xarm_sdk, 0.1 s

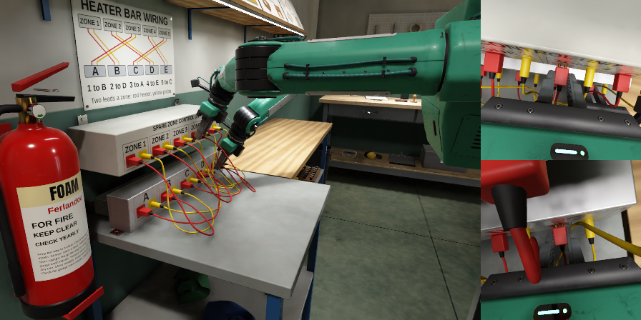R 755 -187 53, 50 0 -87, -1 -100 0, 20. L 776 -86 188, 49 0 -87, -1 -100 0, 20. Base. Camera 272 812 424, 35 -89 -30, -93 -38 3
right.set_servo_cartesian([755.1, -187.4, 53.4, 179.9, -30.0, -0.3])
right.set_gripper_position(153)
left.set_servo_cartesian([776.2, -85.9, 188.4, -179.8, -29.4, -0.5])
left.set_gripper_position(153)
base.move(0.0, 0.0, 0.0)

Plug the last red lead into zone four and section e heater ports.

right.set_servo_cartesian([772.1, -188.4, 53.7, 180.0, -31.2, -0.4])
right.set_gripper_position(0)
left.set_servo_cartesian([793.1, -84.8, 188.7, -179.9, -31.2, -0.4])
left.set_gripper_position(0)
base.move(-0.4, 0.0, 0.0)
